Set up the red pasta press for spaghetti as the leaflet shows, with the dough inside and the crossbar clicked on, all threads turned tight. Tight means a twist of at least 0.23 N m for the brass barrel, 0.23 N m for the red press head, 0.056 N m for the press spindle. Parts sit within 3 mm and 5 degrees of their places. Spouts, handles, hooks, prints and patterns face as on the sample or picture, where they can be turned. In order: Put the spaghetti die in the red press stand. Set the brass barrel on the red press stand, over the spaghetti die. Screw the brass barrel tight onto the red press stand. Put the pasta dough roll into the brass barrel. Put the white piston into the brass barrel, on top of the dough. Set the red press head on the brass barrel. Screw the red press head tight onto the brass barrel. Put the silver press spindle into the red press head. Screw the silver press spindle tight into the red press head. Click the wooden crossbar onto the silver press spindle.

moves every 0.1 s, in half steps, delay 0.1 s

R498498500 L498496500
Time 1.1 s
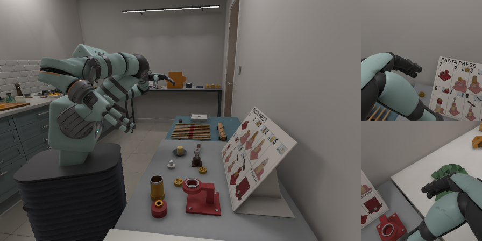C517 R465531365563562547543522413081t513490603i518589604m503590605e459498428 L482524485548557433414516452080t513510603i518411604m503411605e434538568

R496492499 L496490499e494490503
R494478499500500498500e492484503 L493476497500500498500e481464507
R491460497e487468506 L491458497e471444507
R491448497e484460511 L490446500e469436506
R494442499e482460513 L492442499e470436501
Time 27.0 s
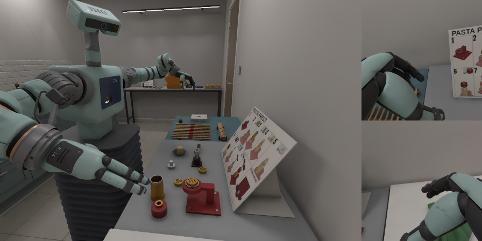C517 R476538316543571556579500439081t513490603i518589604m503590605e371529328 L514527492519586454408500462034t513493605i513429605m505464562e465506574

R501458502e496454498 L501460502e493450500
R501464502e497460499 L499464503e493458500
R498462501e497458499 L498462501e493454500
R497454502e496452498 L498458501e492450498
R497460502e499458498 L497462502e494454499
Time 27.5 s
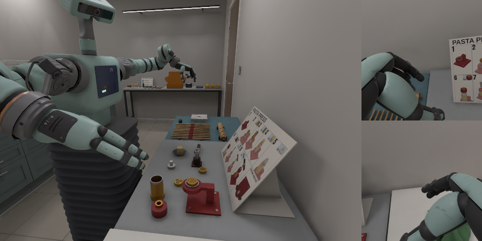C517 R476527316543571556579500439081t513490603i518589604m503590605e371516327 L514516492519586454407500462034t513493605i513429605m505464562e463493574

R499464503e499458498 L498464504e494456499
R501466502e499458498 L499466503e494456499
R498478501e498468501 L501478502e496464500
L499492503501500502500
hold
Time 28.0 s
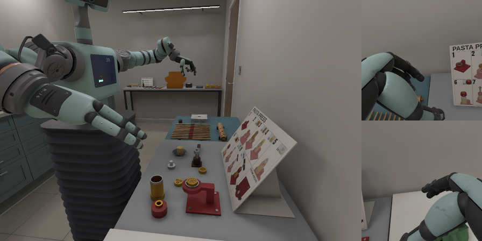C517 R476521316543571556579500439081t513490603i518589604m503590605e370507327 L514510492519587454407500462034t513493605i513429605m505464562e462483574

R499498503 L498500501
hold
hold
B500502500
B501512500
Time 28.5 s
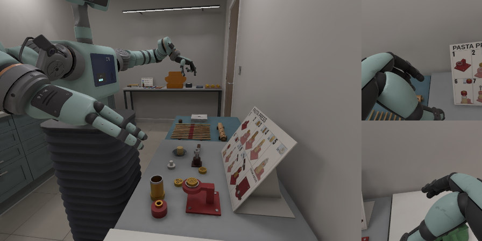C517 R477521316543571556579500439081t513490603i518589604m503590605e370508327 L514510492519587454408500462034t513493605i513429605m505464562e462483574

B502527500
B503537500
B503535500
R502490515498500501500 B502523500
R497500492
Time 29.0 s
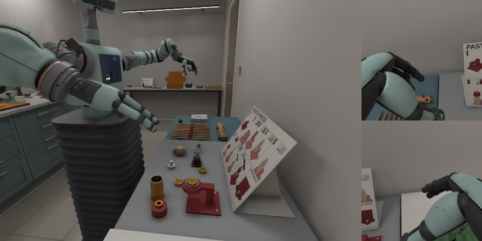C517 R481519336543572555579499439081t513490603i518589604m503590605e374507342 L518511512518586453408499462034t513493605i513429605m505464562e465483590

hold
hold
hold
hold
hold
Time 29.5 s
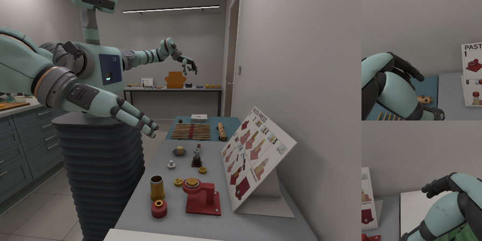C517 R479522329543570557579500439081t513490603i518589604m503590605e374507342 L517510505519587455407500462034t513493605i513429605m505464562e465483589

hold
hold
hold
hold
R496508512497494502500t500505501i500495501m500495500
